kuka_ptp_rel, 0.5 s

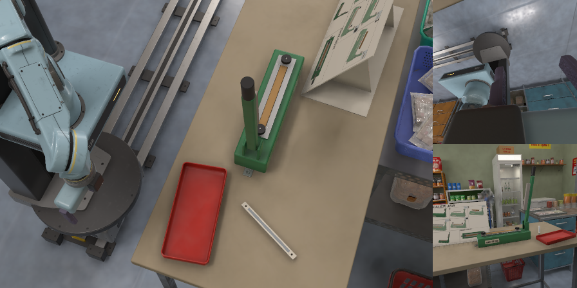R joints 37 9 -4 109 -19 72 -58, 366 -268 208, 0 0 -100, -7 -100 0, 71. Torso joints 457. Base. Camera 823 -599 1329, -18 42 -89, 94 34 -3

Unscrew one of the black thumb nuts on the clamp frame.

PTP_REL {A1 -14.35, A2 -0.25, A3 3.38, A4 2.25, A5 0.21, A6 -2.47, A7 44.26}
GRIP(67.2)
SET_base({forward 0.0, left -0.3, turn_left 0.00})
